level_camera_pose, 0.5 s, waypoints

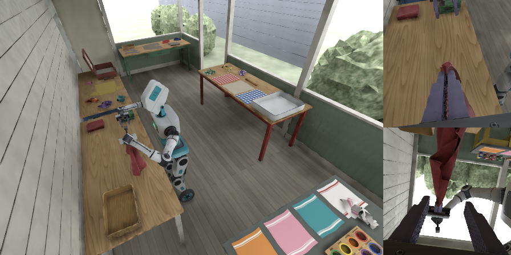R -709 1118 1432, 45 9 -89, 89 0 45, 60. L -583 1039 1137, -35 64 69, 89 0 45, 4. Base. Camera 1506, -3 64 77, 100 5 0
R323780608545509411589500545060 L354760534465564569589500545004 B500500500

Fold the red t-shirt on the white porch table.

L354760534466564568589500545000
